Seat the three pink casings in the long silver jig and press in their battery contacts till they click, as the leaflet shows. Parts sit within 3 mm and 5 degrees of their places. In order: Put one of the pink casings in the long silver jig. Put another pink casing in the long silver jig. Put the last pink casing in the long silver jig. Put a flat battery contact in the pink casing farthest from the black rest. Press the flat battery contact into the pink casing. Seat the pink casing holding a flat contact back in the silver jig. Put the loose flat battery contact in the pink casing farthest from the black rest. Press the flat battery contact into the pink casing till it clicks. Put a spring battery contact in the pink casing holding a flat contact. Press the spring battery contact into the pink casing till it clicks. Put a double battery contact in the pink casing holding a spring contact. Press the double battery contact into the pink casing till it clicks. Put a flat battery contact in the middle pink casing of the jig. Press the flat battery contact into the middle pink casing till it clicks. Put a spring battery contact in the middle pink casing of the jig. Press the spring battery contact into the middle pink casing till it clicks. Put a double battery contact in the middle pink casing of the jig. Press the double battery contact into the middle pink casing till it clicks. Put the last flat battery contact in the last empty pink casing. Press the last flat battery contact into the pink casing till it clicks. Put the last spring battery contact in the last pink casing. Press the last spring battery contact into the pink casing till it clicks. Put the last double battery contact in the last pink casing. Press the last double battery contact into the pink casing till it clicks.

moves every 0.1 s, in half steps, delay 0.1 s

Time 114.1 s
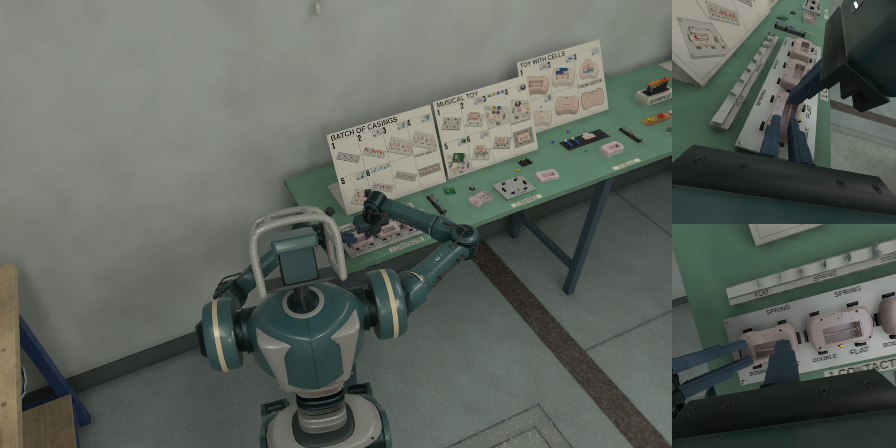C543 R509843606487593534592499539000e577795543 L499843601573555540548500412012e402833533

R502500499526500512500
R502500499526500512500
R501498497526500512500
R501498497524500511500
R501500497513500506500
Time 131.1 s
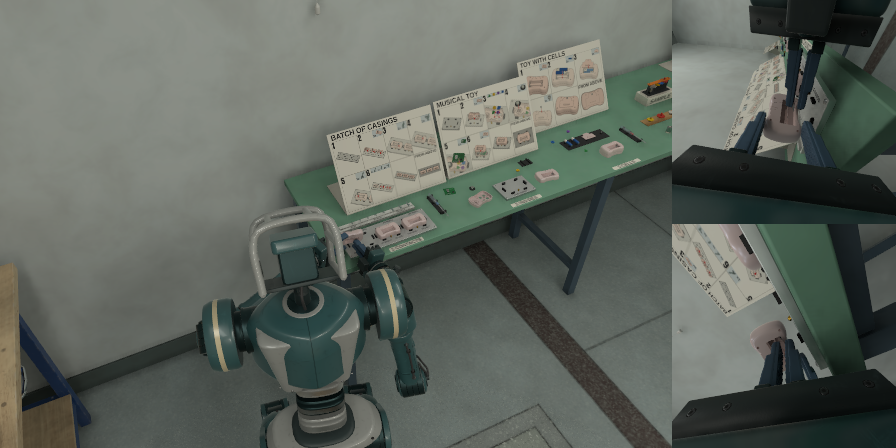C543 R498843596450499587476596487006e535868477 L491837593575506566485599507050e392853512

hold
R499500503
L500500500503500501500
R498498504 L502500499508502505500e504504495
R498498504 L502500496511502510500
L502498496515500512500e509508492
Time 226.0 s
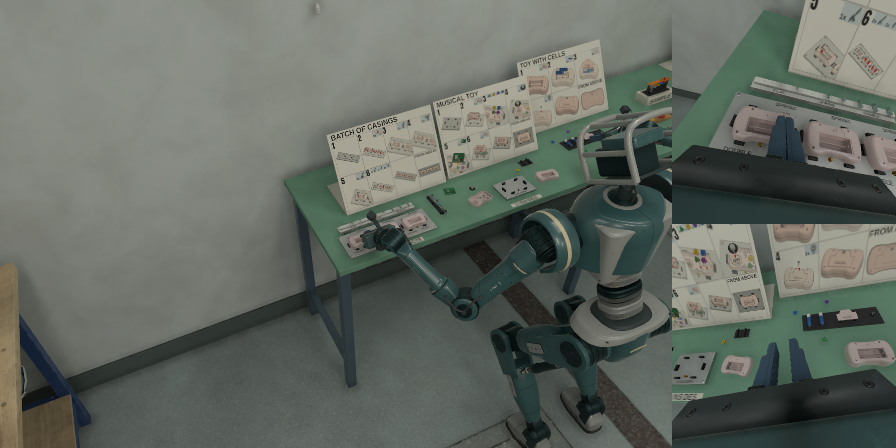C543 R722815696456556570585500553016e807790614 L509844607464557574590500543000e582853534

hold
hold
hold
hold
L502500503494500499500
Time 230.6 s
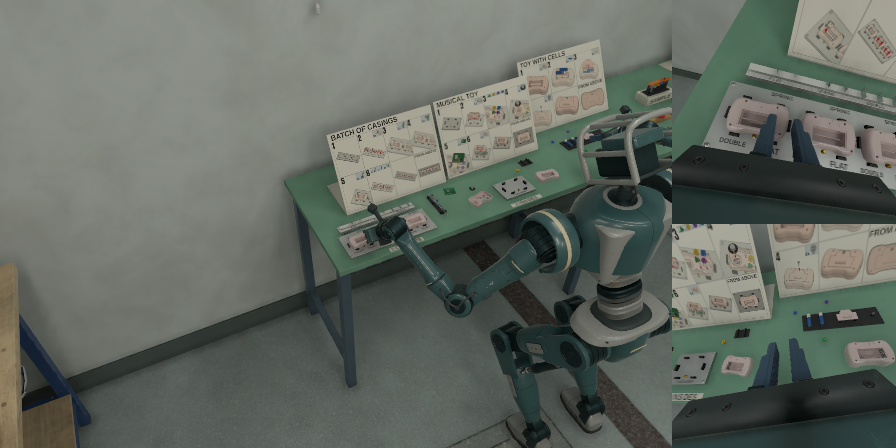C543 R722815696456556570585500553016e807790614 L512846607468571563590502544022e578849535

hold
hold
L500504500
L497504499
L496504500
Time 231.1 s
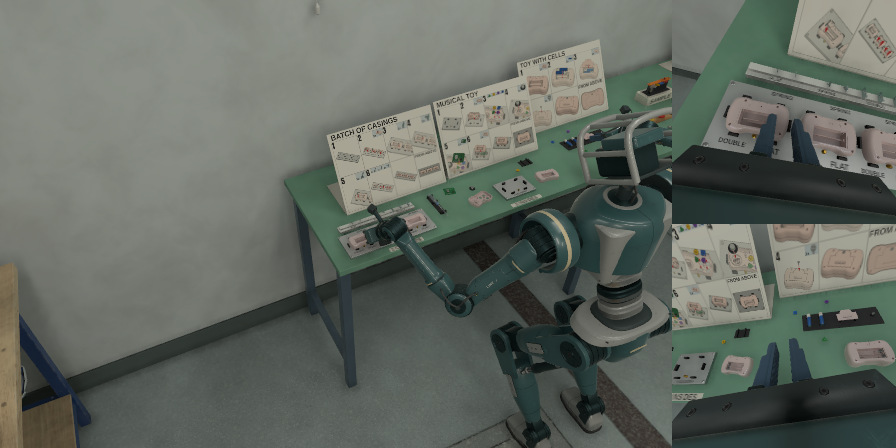C543 R722815696456556570585500553016e807790614 L512846607468571563590502544022e578849535

hold
L497498502
L498490501
L500486500
L500486500
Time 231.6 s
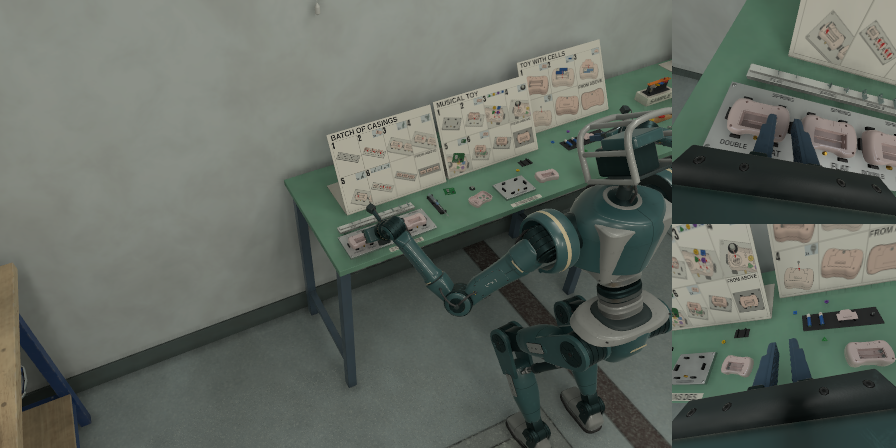C543 R722815696456556570585500553016e807790614 L511845608468571563590502544022e577848535

L500492500
hold
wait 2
L500496500
L502478503
L510460515503500501500
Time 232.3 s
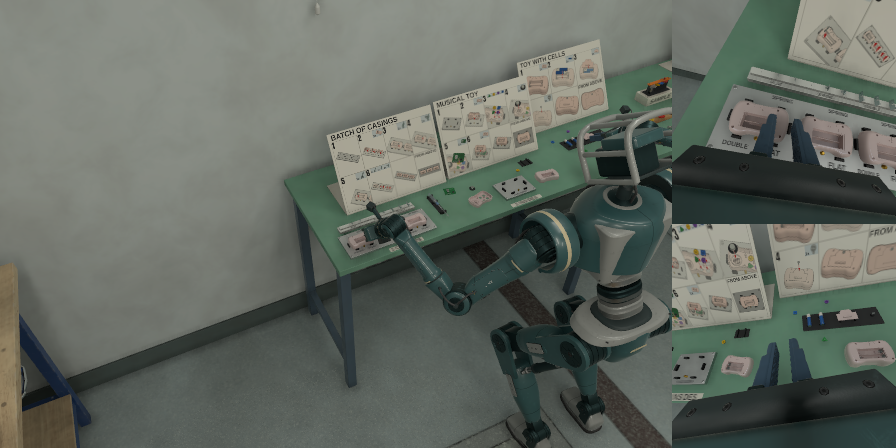C543 R722815696456556570585500553016e807790614 L511843608468571563590502544022e575847536

L526472545507502503500e501500528
L542496575509502504500e517516539
L551508589511502503500e524522542
L552508590512502504500e526522542
L552506590512504504500e529520543
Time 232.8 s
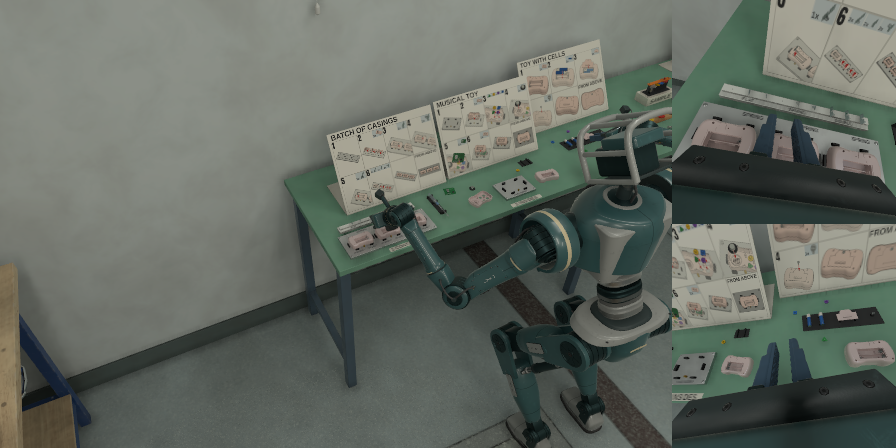C543 R722816696456556570585500553016e807790614 L520839622468567567590501543022e578848543

L552508588512504504500e529518543
L542516571509502504500
L529524550508500502500
L516528525
L504526507
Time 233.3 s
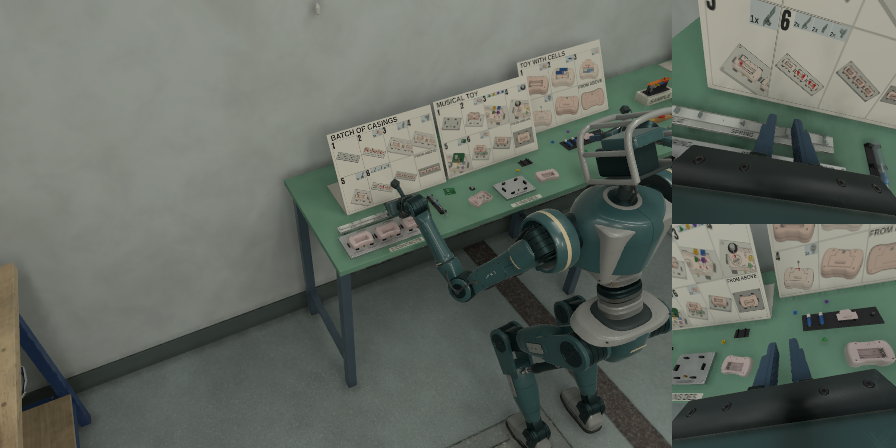C543 R722815696456556570585500553016e807790614 L532842643467559574591500541022e585853552

L500514500
hold
hold
hold
L500500500500502500478
hold
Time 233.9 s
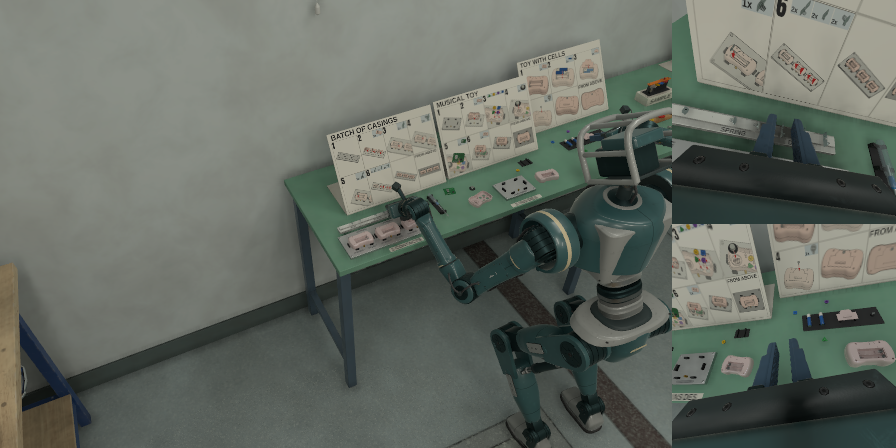C543 R722815696456556570585500553016e807790614 L532846644467558574591500541022e587855552

hold
hold
hold
hold
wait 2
L500480500
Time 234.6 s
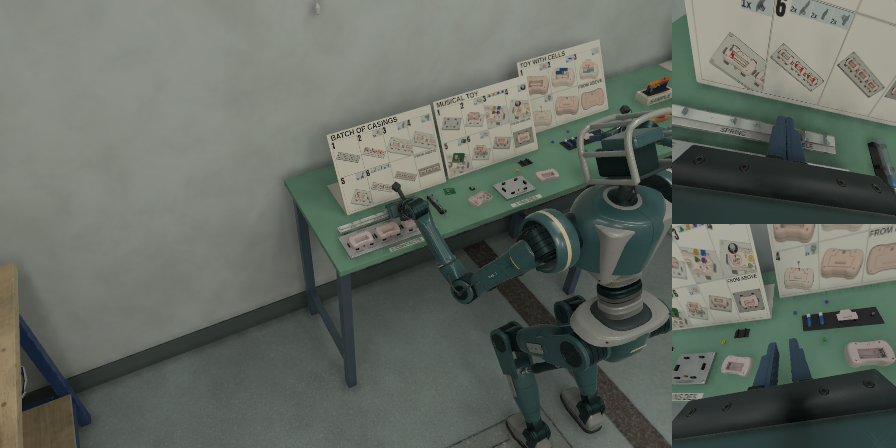C543 R722815696456556570585500553016e807790614 L532846644468558575592500540000e586854552

L497462495
L478466472
L456480448500498500500e482490476
L443492432e483492466
L438498428e483492461
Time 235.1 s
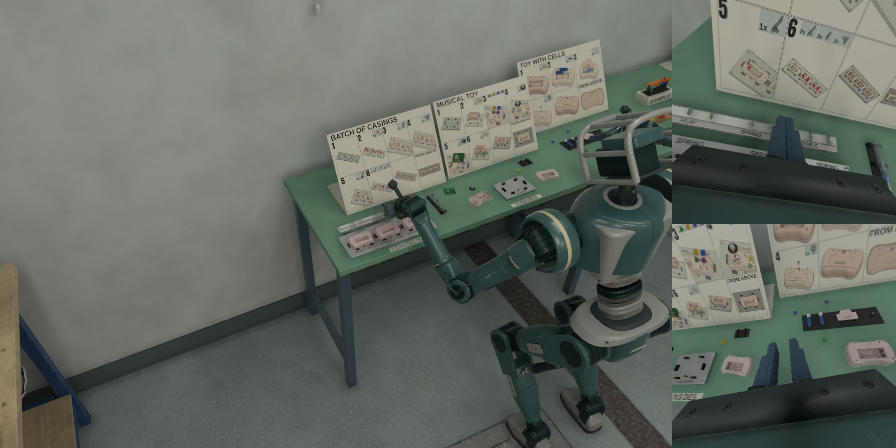C543 R722815696456556570585500553016e807790614 L526839636467558574591500541000e582851548

L436502424e482490459
L436500424500498500500e483488461
L439500425e484486463
L439502425e483484466
L442502430e485484472
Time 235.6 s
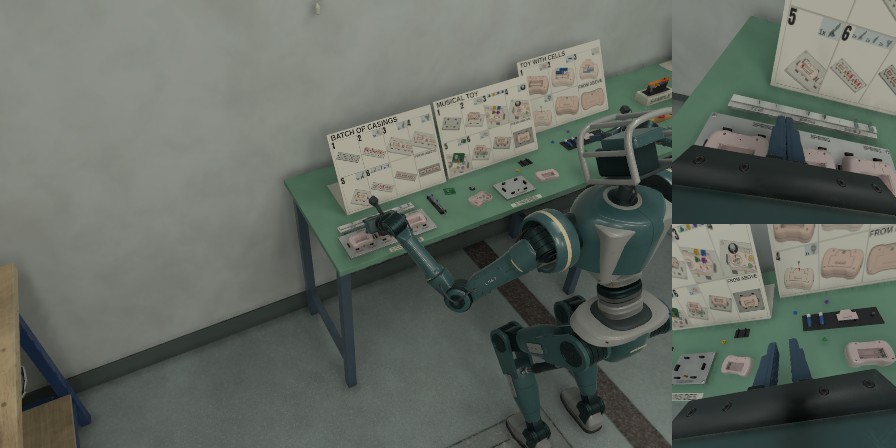C543 R722815696456556570585500553016e807790614 L508839615466558574591500542000e577848537

L446502437500498500500
L463506455
L480510475
L491508489
L496504498
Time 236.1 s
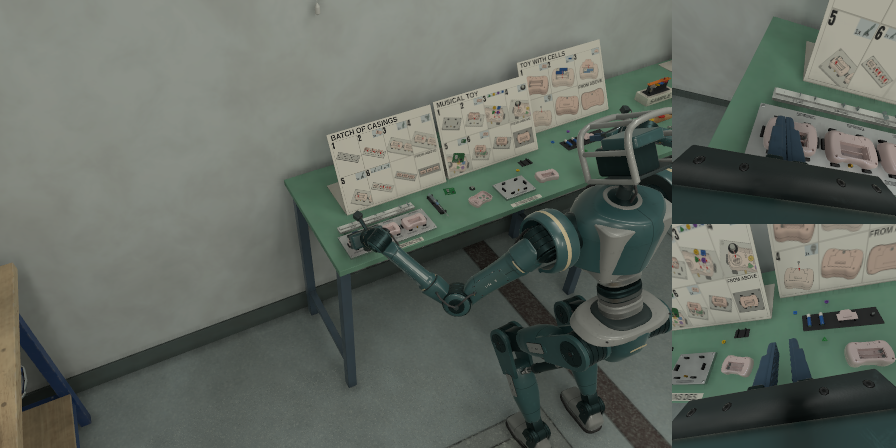C543 R722815696456556570585500553016e807789614 L498841602466558574591500542000e575846533

hold
L500500500
hold
L500504500
L498508501
L499510503
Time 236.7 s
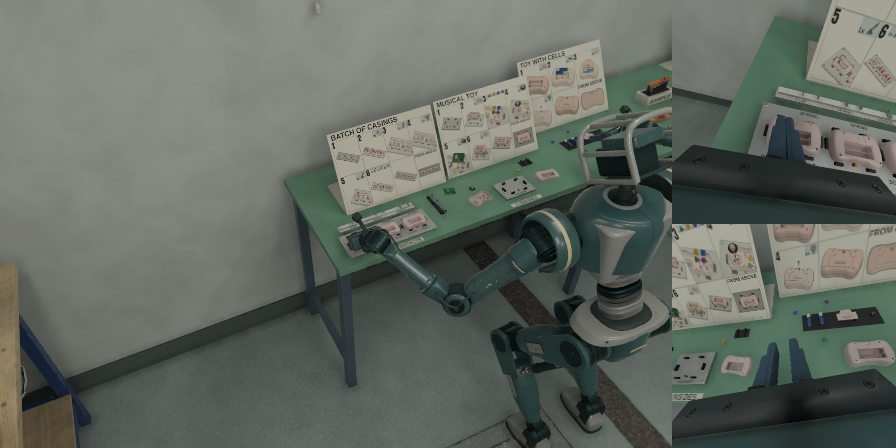C543 R722815696456556570585500553016e807789614 L498842602466558574591500542000e575846533

L501508502
L500506500
L499506498
hold
hold
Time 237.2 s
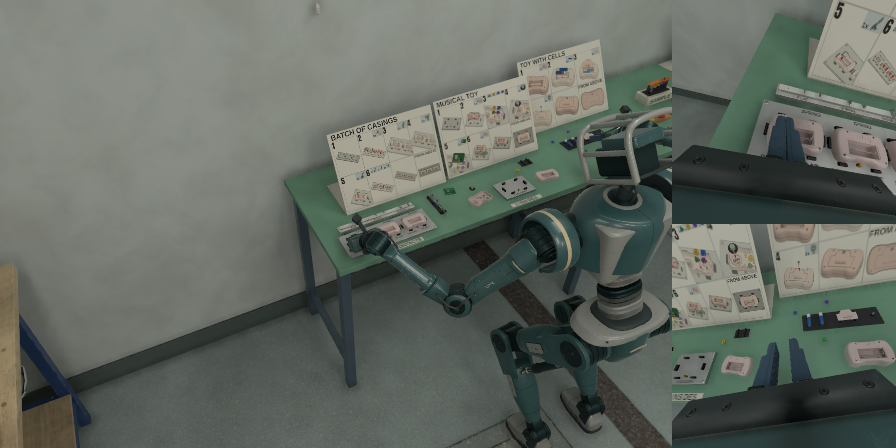C543 R722815696456556570585500553016e807789614 L498844602466558574591500542000e576846533

hold
L500500500
hold
L499502498
L499504498
L500506500
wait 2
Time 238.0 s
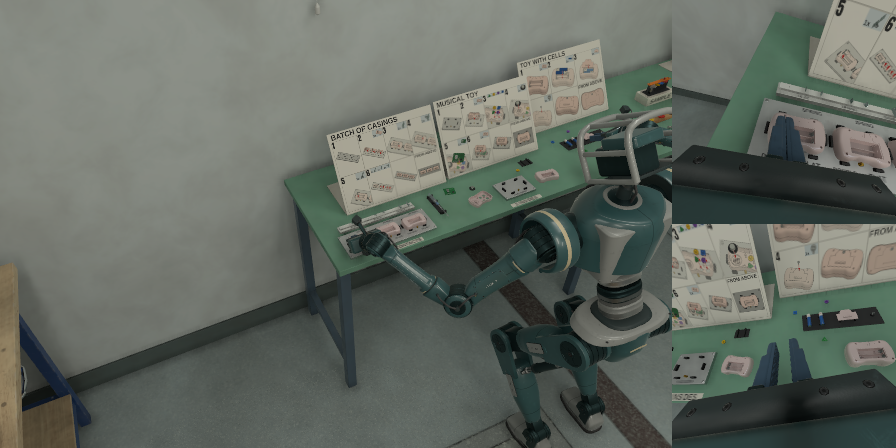C543 R722815696456556570585500553016e807789614 L498845602466558574591500542000e576847533

L500502500
hold
hold
L500502500500500500522
hold
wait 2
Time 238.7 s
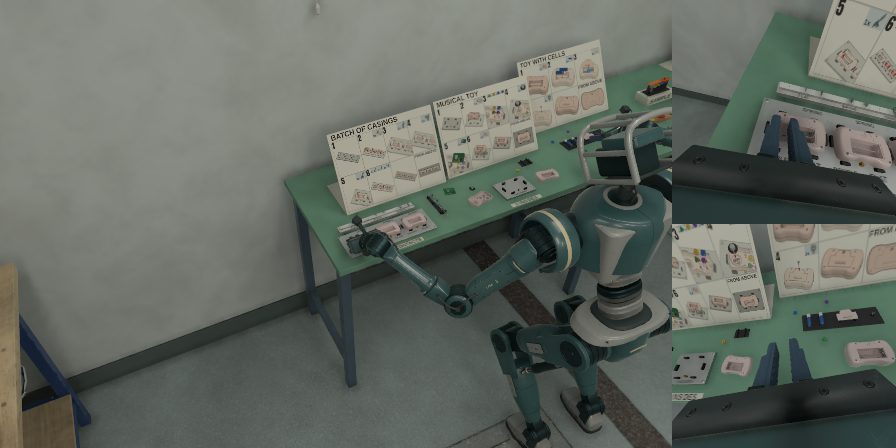C543 R722815696456556570585500553016e807789614 L498845602466558574591500542016e576847533

hold
hold
L497500499495500496500
L491498496491500489500
L487498494484500486500
L490498495480500487500
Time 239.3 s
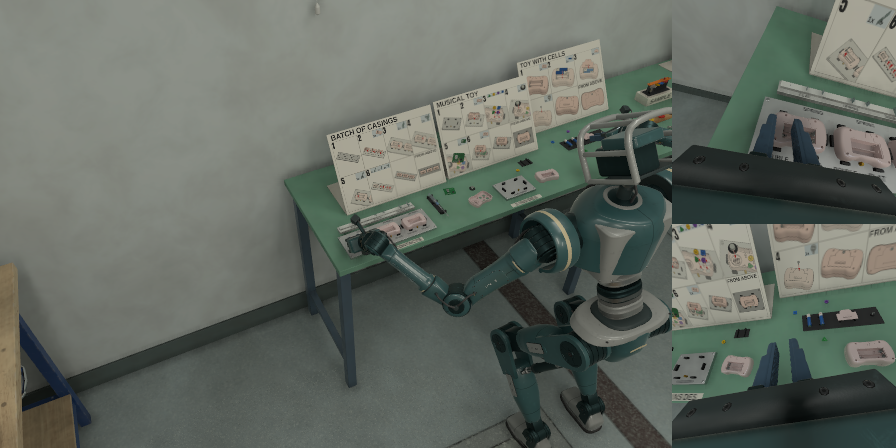C543 R722815696456556570585500553016e807789614 L497845602468562572591498542022e574844533

L492500495483500492500
L496506498
hold
L500504500
L500500500500500500500e501504506
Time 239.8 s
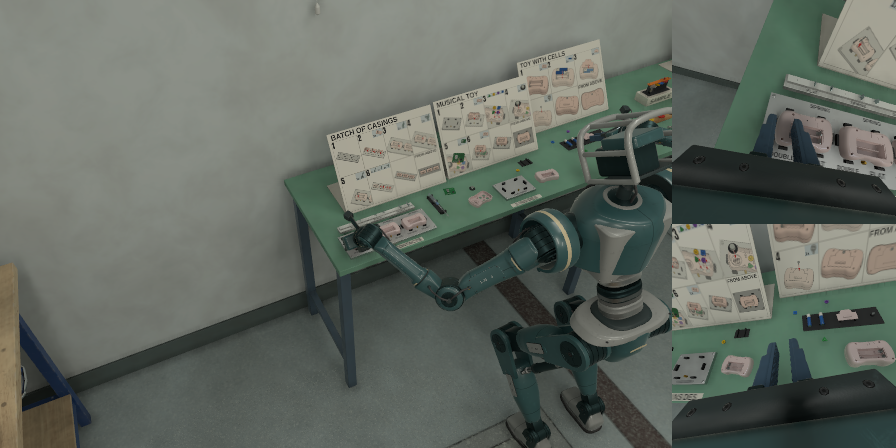C543 R722815696456556570585500553016e807789614 L495846601472571565590497543022e569839533

hold
hold
L500500500499500503500
L500500500498500504500
L500502500498500504500
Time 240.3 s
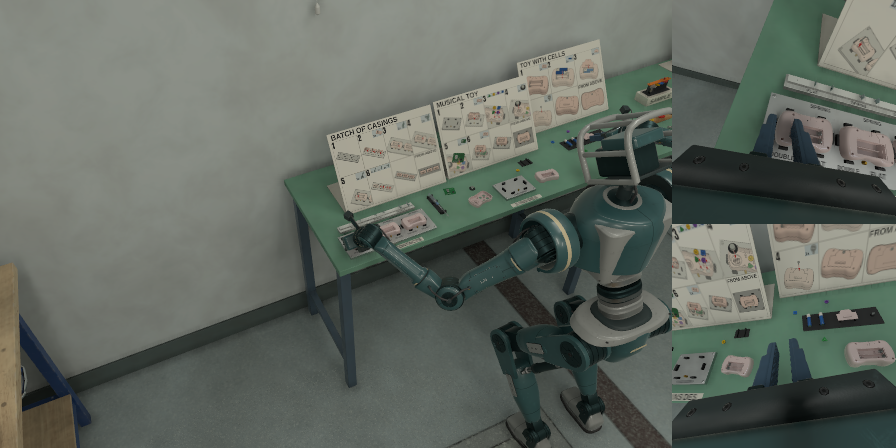C543 R722815696456556570585500553016e807790614 L495846601472571564590498543022e569839534

L497504499
L497506499
L497508499
hold
hold
L497512499
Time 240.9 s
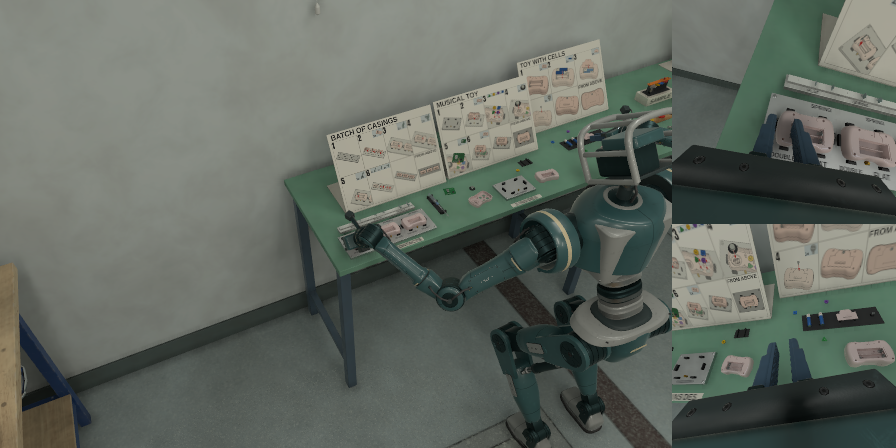C543 R722815696456556570585500553016e807790614 L495846601471571564591499542023e570840534

L497518499
L497522499
L497528499
L497532499
L497536499
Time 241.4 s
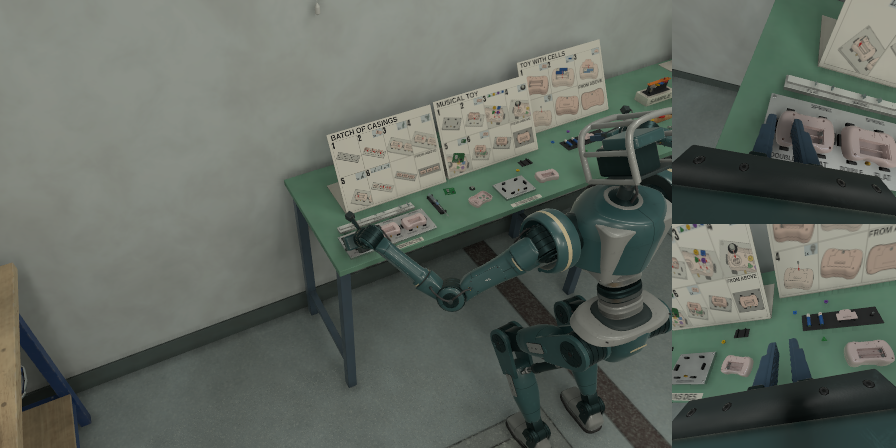C543 R722815696456556570585500553016e807790614 L495846601470570565591499542023e570840533

L497540499
L497542499
hold
hold
L500518500493500493500
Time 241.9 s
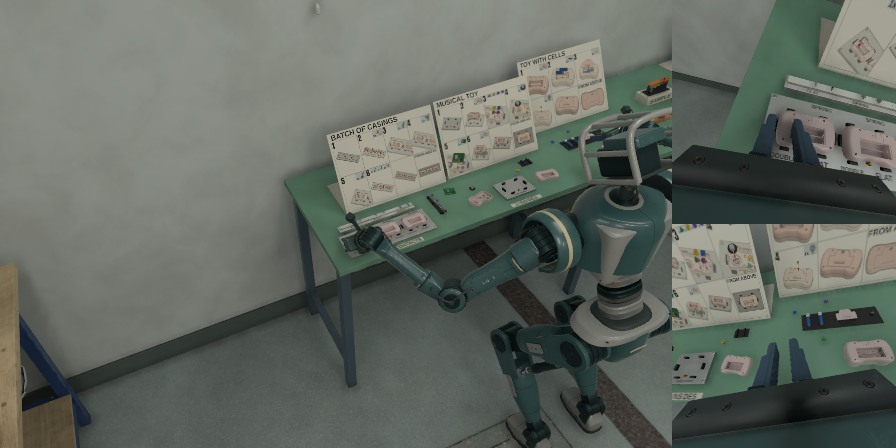C543 R722816696456556570585500553016e807790614 L495846601470569566591499542023e571841533

L501494502495500489500
L502472503e486482511
L502454511500500500500
L502468541507502507500
L502492574514502510500
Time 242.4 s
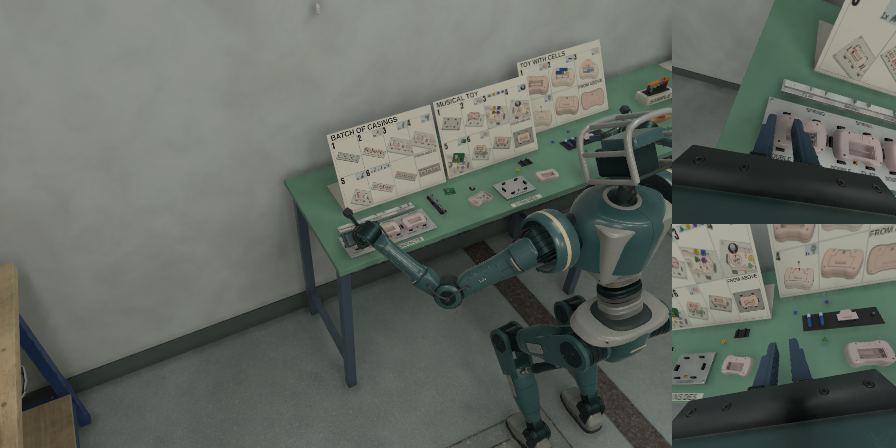C543 R722815696456556570585500553016e807790614 L495840603473570566591496542022e568837536

L503504592517502513500e515518547
L502506591517500513500e517518550
L503518569514500510500e518518536
L501526544509500506500e515516521
L501528521505500504500e512514509
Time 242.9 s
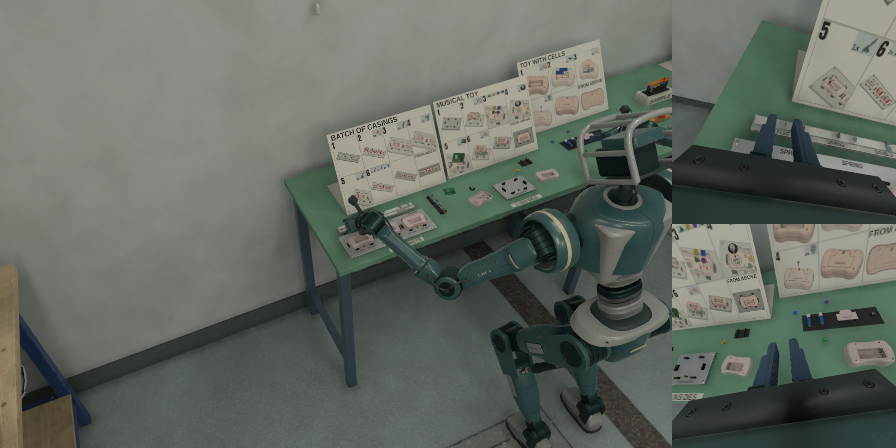C543 R722815696456556570585500553016e807790614 L496842624467558575591499541022e571841546

L500522504
L499512498
hold
hold
hold
L502500499500500500478
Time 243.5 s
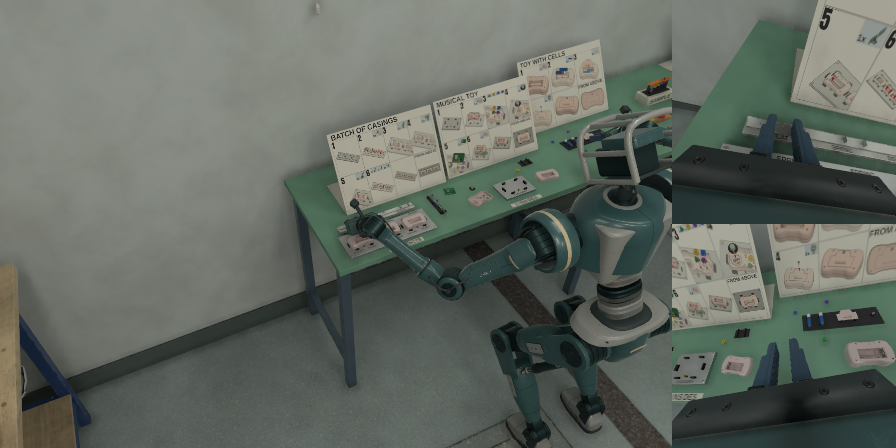C543 R722815696456556570585500553016e807790614 L496846626466556576591500541022e573843547

hold
hold
hold
hold
hold
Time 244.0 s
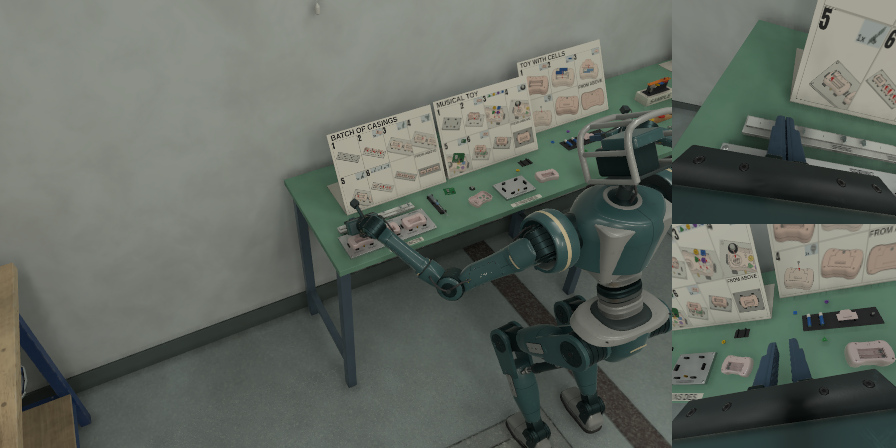C543 R722815696456556570585500553016e807790614 L496846626466556576591500541000e573843547

L500492500
L500474500
L516464495
L544470487
L568484481e528534473
